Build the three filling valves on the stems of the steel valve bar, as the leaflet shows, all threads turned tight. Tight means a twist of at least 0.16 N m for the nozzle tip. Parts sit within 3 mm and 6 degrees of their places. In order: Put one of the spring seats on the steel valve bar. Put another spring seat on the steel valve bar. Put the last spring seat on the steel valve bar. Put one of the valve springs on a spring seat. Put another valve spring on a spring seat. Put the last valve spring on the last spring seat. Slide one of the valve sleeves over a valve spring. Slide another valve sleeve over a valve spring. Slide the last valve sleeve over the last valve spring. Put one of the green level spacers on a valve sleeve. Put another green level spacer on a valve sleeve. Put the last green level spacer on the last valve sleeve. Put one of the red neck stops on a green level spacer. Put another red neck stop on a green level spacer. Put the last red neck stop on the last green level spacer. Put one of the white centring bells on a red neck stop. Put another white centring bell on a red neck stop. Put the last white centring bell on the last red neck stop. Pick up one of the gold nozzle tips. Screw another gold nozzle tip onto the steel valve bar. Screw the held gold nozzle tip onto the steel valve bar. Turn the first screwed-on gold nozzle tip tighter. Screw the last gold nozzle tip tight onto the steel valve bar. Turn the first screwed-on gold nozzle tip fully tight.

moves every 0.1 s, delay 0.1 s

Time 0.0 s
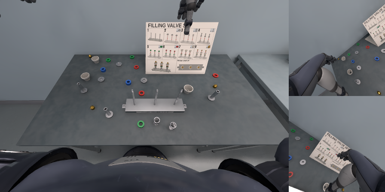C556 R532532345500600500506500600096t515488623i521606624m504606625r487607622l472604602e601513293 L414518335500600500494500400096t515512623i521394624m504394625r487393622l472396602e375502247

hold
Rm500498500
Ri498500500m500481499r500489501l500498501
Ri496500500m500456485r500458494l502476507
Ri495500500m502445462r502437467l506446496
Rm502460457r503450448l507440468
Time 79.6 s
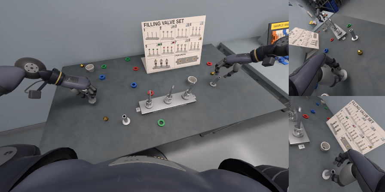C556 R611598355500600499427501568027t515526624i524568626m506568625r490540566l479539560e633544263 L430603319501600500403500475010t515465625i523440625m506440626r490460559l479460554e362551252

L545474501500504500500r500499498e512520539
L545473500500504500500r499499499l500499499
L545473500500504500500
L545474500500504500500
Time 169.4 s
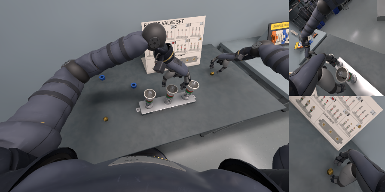C556 R619612380500600500454500589034t515522625i524572625m506571625r490540567l479539560e622551283 L532582321500600500400500507062t515492624i524416626m506415626r490459566l479461559e435565320

L474466492500505500500t500489500i500511500m500511500
L462476489499505500500t500497500
L455488487499505500500t500497500
L452497486500505500500t500501500
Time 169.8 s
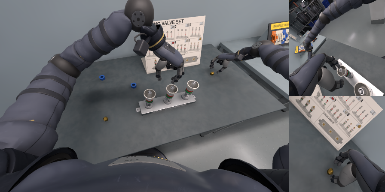C556 R619612381500600500454500589034t515522625i524572625m506571625r490540567l479539560e622551283 L519569318500600500401500514037t515481625i524428626m506428626r490460566l479461559e428559320

L452501486500504501500t500496499i500502499m500503499
L453503486499504501500t500497500i499500500m500501500
L453507486499504501500i500499500e456507479
L453512486499504501500m500499500
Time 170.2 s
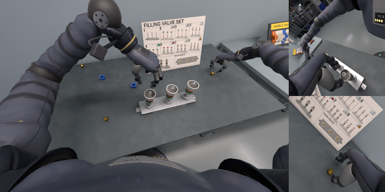C556 R619612380500600500454500589034t515522625i524572625m506571625r490540567l479539560e622551283 L499570311500600500402500520033t515478624i523430625m506430625r490460566l479461559e411562314

L454516486499505500500
L456521487499505500500
L459526487499504501500
L462530488499504501500
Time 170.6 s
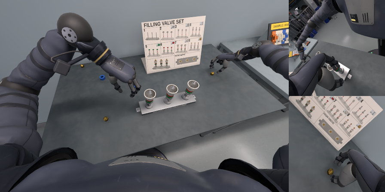C556 R619612380500600500454500589034t515522625i524572625m506571625r490540567l479539560e622551283 L479577306500600500404500527034t515477625i524429625m506429625r490460566l479461559e392566302

L465532489500505500500
L467535490500505500500
L468537490500504501500
L469538490500504501500
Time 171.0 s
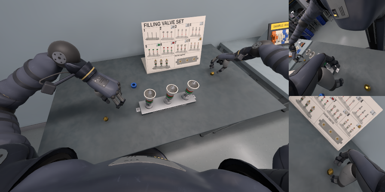C556 R619612381500600500454500589034t515522625i524572625m506571625r490540567l479539560e622551283 L462594300500600500406500534034t515477625i524429625m506429625r490460566l479461559e374570279

L470537491499504500500
L472535492499504500500
L477528493
L484520495500502501500
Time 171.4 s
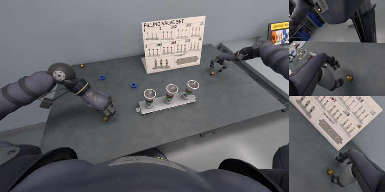C556 R619612381500600500454500589034t515522625i524572625m506571625r490540567l479539560e622551283 L451609297500600499408500539034t515477625i524429625m506429625r490460566l479461559e367566264

L492510498
L497503499
hold
hold
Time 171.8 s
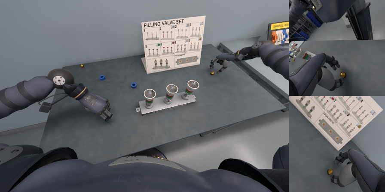C556 R619612380500600500454500589034t515522625i524572625m506571625r490540567l479539560e622551283 L448611296499600499408500540034t515477625i524429625m506429625r490460566l479461559e366565262

L501509500501500499500
L502518500t500499500
L501520500501500499500t500495499i500502500m500502500
L501518501t500498500
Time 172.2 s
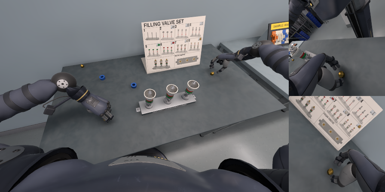C556 R619612380500600500454500589034t515522625i524572625m506571625r490540567l479539560e622551283 L449617296500600500408500540032t515476624i524429625m506429625r490460566l479461559e366566261

L500511500t500495499
Lt500501500
hold
Lt500498500i500504500m500504500
Li500505500
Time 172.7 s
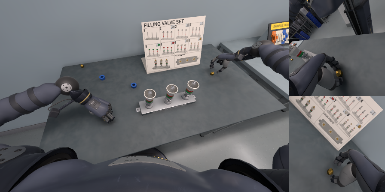C556 R619612381500600500454500589034t515522625i524572625m506571625r490540567l479539560e622551283 L449620296501600501408500540029t515474624i524430625m506431625r490460566l479461559e366567261

Li500505500m500505500
Lt500497500i500505500m500505500
Li500504500
Lt500497500
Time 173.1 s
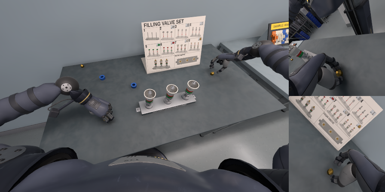C556 R619612380500600500454500589034t515522625i524572625m506571625r490540567l479539560e622551283 L449620296501600501408500540020t515471624i524436625m506437625r490460566l479461559e366567261

Lt500499500
Lt500494499i499503499m500503499r500500499l500500499
Lt501489497i499506498m500505498r500500497l501500497
Lt501489497
L500498500500499500500t501488497i499508498m500506498r500500497l501499497
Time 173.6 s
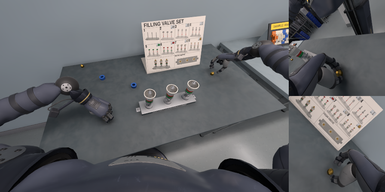C556 R619612381500600500454500589034t515522625i524572625m506571625r490540567l479539560e622551283 L449620296501600501408500540016t515469624i524438625m506439625r490460565l479461558e366567261

L503490501500496500500r500500497
L508480502500492500500l500500498
L519472505500489500500r500500497l500500498
L529468509500486500500e509507522
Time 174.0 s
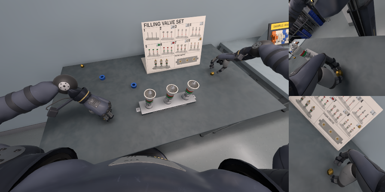C556 R619612380500600500454500589034t515522625i524572625m506571625r490540567l479539560e622551283 L450616297501600501406500534015t515469624i524439626m506440625r490460561l479460555e366566261

L534466511500484500500t501489497i499506498m500504498r500499497l500499498
L535466511500484500500t501490497l500499498
L536466510500484499500i499505498
L535466510500483499500r500499499l500499498
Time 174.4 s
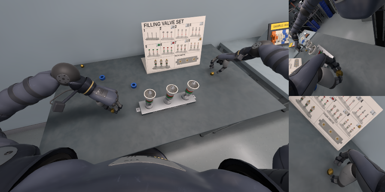C556 R619612380500600500454500589034t515522625i524572625m506571625r490540567l479539560e622551283 L464602301500600501401500512015t515469624i524439626m507440625r490459558l479459552e371571273

L536468511500483500500t501489497i499506498
L538470512499483500500t501488497i499507498r499499499
L540473512499483500500r499499499
L541476512500483500500m499505498
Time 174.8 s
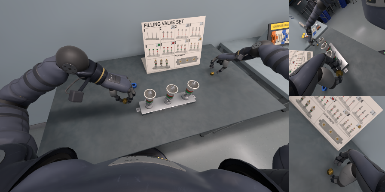C556 R619612380500600500454500589034t515522625i524572625m506571625r490540567l479539560e622551283 L482586307500600500401500484015t515469624i524439625m507440625r490458556l478458551e389571298

L543480513501483500500r500499499
L542485513500483499500
L535491510500487499500
L525496507501491500500
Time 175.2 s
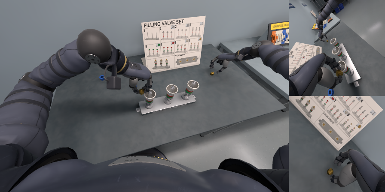C556 R619612380500600500454500589034t515522625i524572625m506571625r490540567l479539560e622551283 L500578312500600500408500460015t515469624i524439625m506440625r490457556l478458550e408567312

L512499504501495500500
hold
L499500499
hold
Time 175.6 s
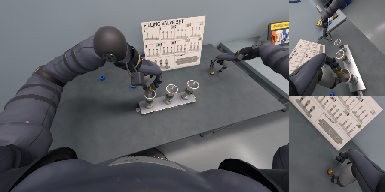C556 R619612380500600500454500589034t515522625i524572625m506571625r490540567l479539560e622551283 L505578314500600501411500455015t515469624i524439625m506440625r490457556l478458550e412566314

R500501500
R501508499 L500505500499500500500
R501515498t500502500i500498500m500498501 L500509500
R500518499499501500500t500507499i500497500m500498500r500500499l500500499 L500511501
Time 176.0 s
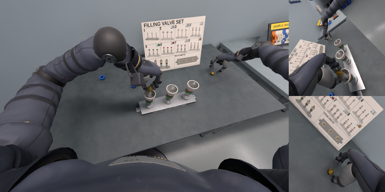C556 R619615380500600500454500589034t515522625i524572625m506571625r490540567l479539560e621552283 L505579314500600500411500455015t515469624i524439625m506440625r490457556l478458550e412567314

R500517500t500504500i500497500m500498500l499500500 L500510500500501500500
R500510500500500500500t500505500i500495500m500495500 L500506500500507500500t502489497m500504499
Rt500503500i500495500 L500502500500513499500
Rt500504500i500495500m500495500l501500500 L500500499500516499500
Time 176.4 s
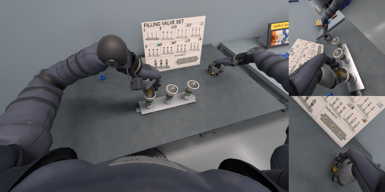C556 R619620380500600499455500589026t515527624i524568625m506568625r490540566l478539560e621555284 L505583314500600500409500458014t515469624i524439625m506440625r490457556l478458550e411569313

Rt500504500i500495500m500495500 L500500499500516500500
R500500500t500502500i500498500m500499500 L500501499500516500500
Rt500510497i499495498m500495498r500500499l500500499 L500501499500516500500t500490497m500503499
Rt502521492i498491496m500491495r500500497l500500497 L500500499500516500500i498506498
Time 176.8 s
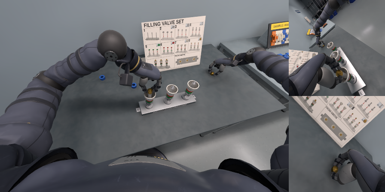C556 R619620380500600500454500589017t515530625i524562625m506563626r490540566l479539560e621555284 L505583314501600500401501484014t516469624i524439625m506440625r490457556l478458550e410571312

R499499499t502525490i498488496m499488494 L500501499500515500500t500493498i499505499m500502499
R497491498500496500500t502523491r500500497l501500497 L500501500499510500500t500498500i500502500m500501500
R494481494500492500500t502524490i498487495m500487494r500500497l501501498e503489498 Lt500501500i501499500m500499500
R484475486500487500500t502523490i498487495l501501498 Lt500502500i500498500m500498500
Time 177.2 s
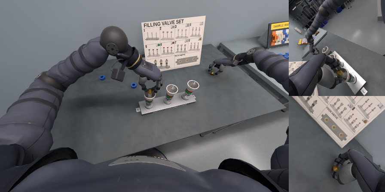C556 R619619380500600500452500588013t516534623i523562625m505562625r490540563l479539557e621554284 L505583314501600499400501502015t516470624i524438626m506440625r490457556l478458550e411571312

R474474478500484500500t502521492i498488496m500488495r500500497l500500498 L499501499t500503500i500496500m500496500
R469475473500482500500 L499501499t500503500i500496500m500496500
R469474473500482501500t502519493i498490497m499490496r500501497l500500498 L501500499t500502500m500497500
R469474473500482501500t501518494i498491497l500501498 L505500500i500498500m500496500r500501502l500501501
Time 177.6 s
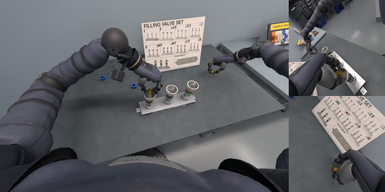C556 R608608370500600500431500573013t516533623i524561625m506562625r490540559l479540554e627549276 L505584314500600499400500502023t516473624i524434626m506436625r490457556l478458550e411572312

R468474473499482500500t501516494m500491496 L509500501501499500500r500503503l501502505
R468475473499482500500i499491497m500492497r499501499l500501499e504489491 L511500509r500502506l500501504
R468474473499482501500t501515495i499492497l500501499 L507500518500499500500l500501503e507497505
R469475473499482501500r500501499 L489500518500498500500t499493499l500500502
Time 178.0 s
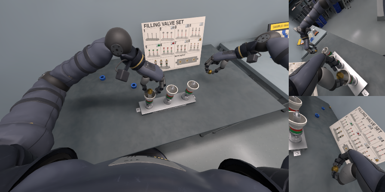C556 R596597360501600500416500555014t515533623i523561625m506562625r490541557l479541552e629544272 L508583315500600500400500501032t516479625i524433626m506433625r490460559l478460554e414571314

R469475474500482501500t501516494i498491497m500491496r500501499 L473500510t499493499r500500502
R467477472500482500500t501517494r500502499 L478500491500499500500t499498500i499500500r500500502l501501502
R465477471499482500500t501518494 L494499475500499500500r500500502l501501503
R467480472499482501500t502519493i499490497m500490496 L500500465t500501500r500500502
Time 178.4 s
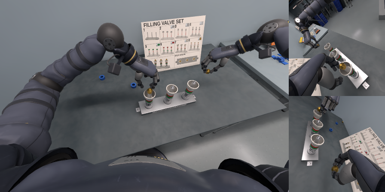C556 R580585346500600501404500527014t515533623i523561625m506562625r490543556l478542551e630541269 L501583318501600500400501498027t515473624i522427627m506433625r490460563l479461557e407570310

R468483470500482501500 L500500463499500501500t500501500i502510498
R465485468500483500500 L512500477i500508498m501505499r500500501
R463488471500483500500 L525500498500499500500i500502499m501508498
R472494479499486500500t501517494i498491497m499491496e497494505 L518500515i500499500m501502499
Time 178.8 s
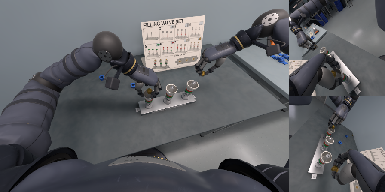C556 R565578334500600501400500501013t515533623i524561625m507562625r490543556l478542551e629539271 L506583308500600500400500497025t515473624i524434625m506432625r490460565l479461559e413570314

R483499486499491501500 L504501521m501500500r500500501l500500501
R491500492499496501500 L497500514
L497500506
Rt502516495i498492497 Lt493496499
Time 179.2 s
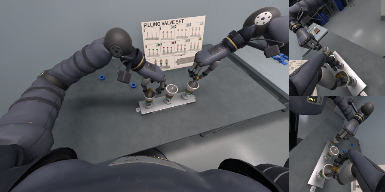C556 R558578328500600500401500489013t515533623i524561625m506562625r490543556l478542551e629538272 L508583313500600499400500496028t520476625i524433625m507433625r490460566l479461560e413570314

Lt493496499
hold
Lt493494499
Lt494493498
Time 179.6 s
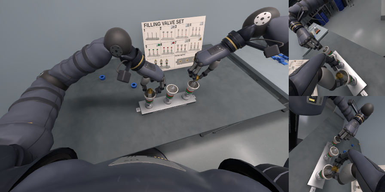C556 R558578328499600500401499489014t515533624i524561625m506562625r490543556l478542551e629538272 L508583313500600499400500496030t516478625i524433625m507433625r490460566l479461560e413570313

Lt495492498
Lt496492498
Lt497491498
R501500500 Lt498490498
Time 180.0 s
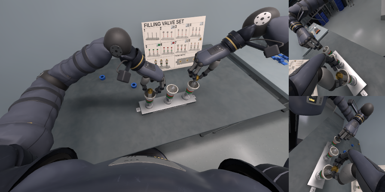C556 R558578328499600500401499489014t515533624i524561625m506562625r490543556l478542551e629538272 L508583314500600499400500496029t513477625i524433625m507433625r490460566l479461560e413570313

Lt499490498
Lt500489498
R502503499500499499500 L504500507500499500500
R503508498 L507500517t500488498
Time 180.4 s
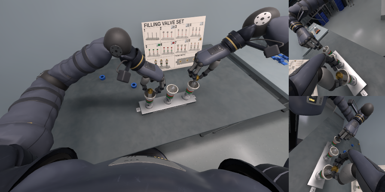C556 R559578328500600500401500489014t515533624i524561625m506562625r490543556l478542551e629538272 L508583315500600499400500496029t513477625i524433625m507433625r490460566l479461560e413570313

R504511498 L497500519500499499500t500488498
R503512500 L477500512t502490498
R500508500501505500500 L474500497500499500500t502503501
R498505499501511499500 L489500480t502507501
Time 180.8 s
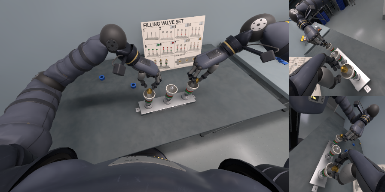C556 R559582328500600500401500489014t516532624i523561625m506561624r490543556l478542551e628540271 L502583320500600499400500494017t513465622i524433625m507433625r490460566l479461560e408570311

R499504499500515500500t501519493i499492497 L500500469500499500500t501508502i500501500
R501502500500516500500 L501501461499500501500i501507499
R500500499501516500500i498490496 L508500471i500511499
R499500499500516500500t500518493i497488496m500490496 L523501491500500501500i500504500m500509498
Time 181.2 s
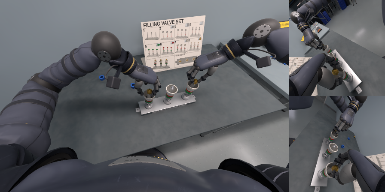C556 R559583328500600500401500511013t516534623i524562625m506562625r490543556l478542551e630540267 L502583308500600500400500492029t515473625i523432625m507427627r490460566l479461560e406571310

R499500500500516500500t502520492i497488496m500489495 L524500512500499500500i501500500
R501500500500517500500i498491497m500490496e504496488 L509501521499499500500i500498500m500501500
R501500500500513500500t502510497i499495498m500495498 L498500523
R500500500t499499500i500499499m500499500 L499500525501498500500
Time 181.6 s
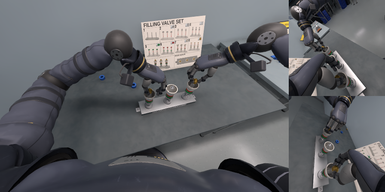C556 R559583327500600500406500534013t514534623i524561625m506563625r490543556l478542551e633540262 L508583313500600499400500491027t521475625i524433625m506433625r490460566l479461560e413570314

Rt500497501i500501500m500501500 L492501524t491497499
R501501501t500497500i500503500m500503500 L476501514500499499500t492492498
L475500496t498497499
R499500499 L491499478500499500500t501499500
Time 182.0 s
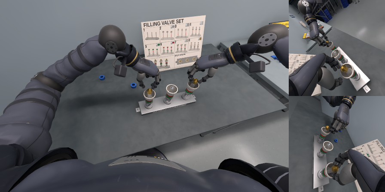C556 R559583327500600500407500537020t513530624i524564624m505565625r490543556l478542551e633540261 L501583319501600499401501489025t513473624i523432625m507433625r490460566l479461560e406571310

R497500501 L503500469t502501500
R493500503t501498500m500501500r500499502l500499501 L503501462500500501500i502507499
R487499497500499500500 L509500472i501510498
R480498487l500500501 L522500492i500504499
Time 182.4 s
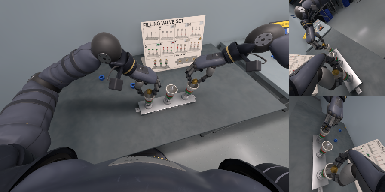C556 R557583328500600500407500537024t513526624i524564624m505566625r490542557l478541552e632539262 L502583308500600500401500487029t515474624i524432625m506428627r490460566l479461560e405570310

R493499481501498500500r500500501l501500502 L521500511499499500500i500500501m500503499
R518500480t502508499 L506501521i500499501
R526501493500499500500t501503500i500501501r500500502l501499502 L498500523500499500500m500499500
R516500513t501500500i500502501m501501500l500499504 L500500525t496499500m500499500
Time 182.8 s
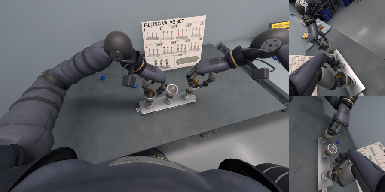C556 R559583321500600501406500535023t514528623i524564624m506567625r490542559l479541554e634541258 L508583313500600499401500486028t520476624i524433626m507433625r490460566l479461560e413570313

R511500529499499499500t501499501r500500502l500499504 L491501523500499499500t493495500
R516502537500499500500i500501500m499494498r500500502l500499502e494494516 L474502516500498499500t493491499
R505503529500499500500m498490498l500500501e493495518 L477502499t498495499
R482502516i497491499m499497500r500500502e490495524 L496500479t501499500
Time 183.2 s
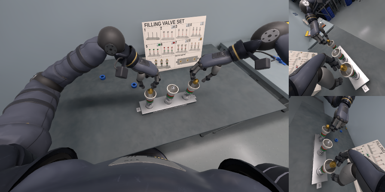C556 R564583331500600500405500533028t515527624i525572626m506567625r490542561l478539557e634540261 L502584319501600499401501483025t513473624i524433626m507432625r490460566l479461560e408570310

R474499498e493494515 L506498468500499501500
R486499482501499500500i500500501m500501500r500500502l501500501 L503499460t501501500i501502499
R492498474501499500500t500499500i500501500 L509499472i500507498
R488498474500499500500m501501500 L524500493500500500500i500503499m500510498
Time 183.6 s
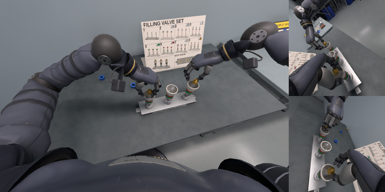C556 R556583330500600501405500531025t511526624i523566626m506566625r490542563l479540558e631538265 L502583308500600500402500482029t515473624i524432625m506426627r490460566l479461560e406570310

R496499477499498500500t507503500r500499501l500500501 L522500513500499500500i500501500
R518500481t506508499 L504501521500498500500i500500501m500501500
R524500495500499500500t502503499r500499501 L494501523
R514500514t500501500r500499501 L497500525
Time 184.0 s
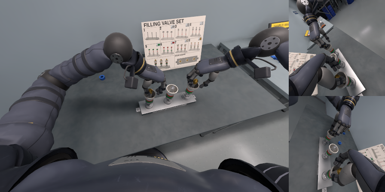C556 R560583322500600501404500529025t516527624i523567625m507568625r490541565l479539559e635541258 L508584314500600499402500480028t522476625i524433626m506433625r490460566l479461560e412570314

R510501529499499500500 L490501523500499500500t491498500
R514502538500499500500 L474501515t491493499
R503503530m498491498r500500501 L477502498500499500500t497496499
R481501515500500499500i498491499e490491522 L497500479500499500500t501499500
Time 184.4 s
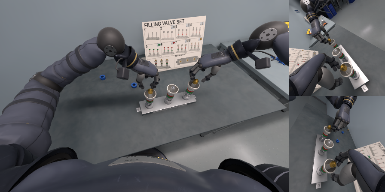C556 R564583332500600500404500528029t515527624i524572626m507568625r490540565l479540559e633541262 L501584319500600499402500479026t513474624i524433626m506433625r490460566l479461560e408570310

R474499496501499499500i500497500m500499500 L507498468500499500500
R486498482501499500500i501500500m500501500 L506499460499500500500i501502499
R494498474i500501500 L511499472i501508498
R490498473500499500500i500501500 L525500492500500501500m501509498
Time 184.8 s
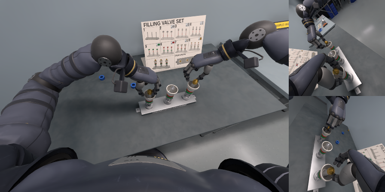C556 R556584330500600500404500527026t511526624i524567626m506567625r490540566l479540559e630538266 L503584308501600499403501477030t514473624i523432626m506426627r490460566l479461560e407570309

R498499476500498500500t507503500 L521500512500499500500m500505499
R518500482t506507499 L502501521i500499500m500501500
R524500496500499500500t502502500 L493501524500499500500
R513500515499499500500t500501500 L496500526m500499500e495496499
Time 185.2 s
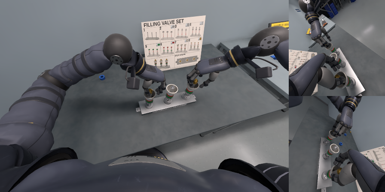C556 R560583321500600501403500525026t516526624i524567626m506568625r490540566l479540559e634540259 L508584313500600499403500476026t521474625i524433625m506434625r490460566l479461560e413570313

R508501530499499500500t499500500 L490500522t492497499
R513502538500499500500m498495499 L474502513500499499500t492493498
R502502529m498491498 L477502496500498500500t498496499
R479501513i498490498e490492521 L496500479t501499500
